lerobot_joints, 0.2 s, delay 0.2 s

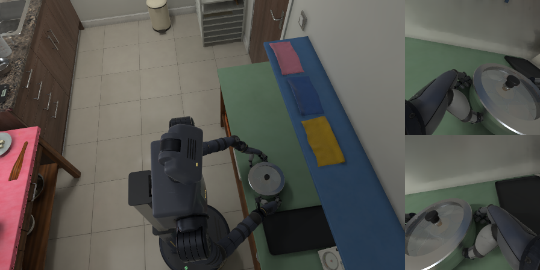R joints 9 4 -41 60 16 -6 57, 482 66 816, 11 75 -65, 99 -14 0, 78, tips 10 1 123, 19 95 125, 4 92 125, -13 93 121, -28 94 108. L joints -1 11 16 63 81 -47 -33, 473 261 817, 17 -74 -65, -98 -22 0, 78, tips 11 0 124, 19 -94 125, 4 -92 125, -13 -92 122, -27 -93 108. Torso joints 903. Base. Camera 136 -385 2378, 1 51 -86, 99 -12 -6
{"right_j1.pos": 9.0, "right_j2.pos": 3.9, "right_j3.pos": -41.3, "right_j4.pos": 60.4, "right_j5.pos": 15.5, "right_j6.pos": -6.3, "right_j7.pos": 56.7, "right_grip.pos": 81, "right_thumb_x.pos": 9.5, "right_thumb_y.pos": 0.6, "right_thumb_z.pos": 123.3, "right_index_x.pos": 19.2, "right_index_y.pos": 95.0, "right_index_z.pos": 125.1, "right_middle_x.pos": 4.4, "right_middle_y.pos": 92.1, "right_middle_z.pos": 125.4, "right_ring_x.pos": -12.8, "right_ring_y.pos": 92.9, "right_ring_z.pos": 121.2, "right_little_x.pos": -27.7, "right_little_y.pos": 93.6, "right_little_z.pos": 107.6, "left_j1.pos": -0.9, "left_j2.pos": 10.6, "left_j3.pos": 15.9, "left_j4.pos": 62.6, "left_j5.pos": 81.0, "left_j6.pos": -47.2, "left_j7.pos": -33.5, "left_grip.pos": 81, "left_thumb_x.pos": 10.9, "left_thumb_y.pos": -0.3, "left_thumb_z.pos": 123.9, "left_index_x.pos": 18.8, "left_index_y.pos": -94.0, "left_index_z.pos": 124.8, "left_middle_x.pos": 3.8, "left_middle_y.pos": -91.7, "left_middle_z.pos": 125.2, "left_ring_x.pos": -12.6, "left_ring_y.pos": -92.5, "left_ring_z.pos": 121.7, "left_little_x.pos": -27.4, "left_little_y.pos": -93.0, "left_little_z.pos": 107.8, "t1.pos": 903.1, "forward.pos": 0.0, "left.pos": 0.0, "turn_left.pos": 0.0}

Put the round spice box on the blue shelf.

{"right_j1.pos": 8.9, "right_j2.pos": 0.8, "right_j3.pos": -40.0, "right_j4.pos": 58.1, "right_j5.pos": 13.8, "right_j6.pos": -5.6, "right_j7.pos": 55.7, "right_grip.pos": 70, "right_thumb_x.pos": 21.6, "right_thumb_y.pos": 2.8, "right_thumb_z.pos": 125.3, "right_index_x.pos": 22.7, "right_index_y.pos": 89.6, "right_index_z.pos": 126.1, "right_middle_x.pos": 4.4, "right_middle_y.pos": 92.3, "right_middle_z.pos": 125.5, "right_ring_x.pos": -12.7, "right_ring_y.pos": 93.0, "right_ring_z.pos": 121.1, "right_little_x.pos": -27.7, "right_little_y.pos": 93.5, "right_little_z.pos": 107.7, "left_j1.pos": -0.8, "left_j2.pos": 9.5, "left_j3.pos": 15.1, "left_j4.pos": 62.7, "left_j5.pos": 80.4, "left_j6.pos": -46.6, "left_j7.pos": -33.2, "left_grip.pos": 66, "left_thumb_x.pos": 19.0, "left_thumb_y.pos": -3.3, "left_thumb_z.pos": 124.4, "left_index_x.pos": 21.4, "left_index_y.pos": -90.9, "left_index_z.pos": 125.6, "left_middle_x.pos": 3.8, "left_middle_y.pos": -91.8, "left_middle_z.pos": 125.2, "left_ring_x.pos": -12.5, "left_ring_y.pos": -92.6, "left_ring_z.pos": 121.7, "left_little_x.pos": -27.6, "left_little_y.pos": -94.2, "left_little_z.pos": 107.7, "t1.pos": 902.7, "forward.pos": 0.0, "left.pos": 0.0, "turn_left.pos": 0.0}
